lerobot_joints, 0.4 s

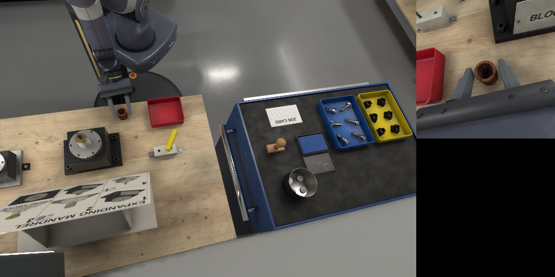R joints 80 46 137 142 51 -3, 220 -298 30, 57 -49 -66, -64 -77 1, 46. Torso joints 531. Base. Camera 631 -583 936, -9 39 -92, 84 52 14
{"j1.pos": 80.3, "j2.pos": 45.9, "j3.pos": 137.3, "j4.pos": 141.6, "j5.pos": 51.2, "j6.pos": -3.2, "grip.pos": 42, "t1.pos": 531.5, "forward.pos": 0.0, "left.pos": 0.0, "turn_left.pos": 0.0}

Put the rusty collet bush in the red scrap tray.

{"j1.pos": 80.2, "j2.pos": 46.1, "j3.pos": 137.3, "j4.pos": 141.8, "j5.pos": 51.4, "j6.pos": -3.3, "grip.pos": 0, "t1.pos": 531.4, "forward.pos": -0.1, "left.pos": -0.1, "turn_left.pos": 0.0}
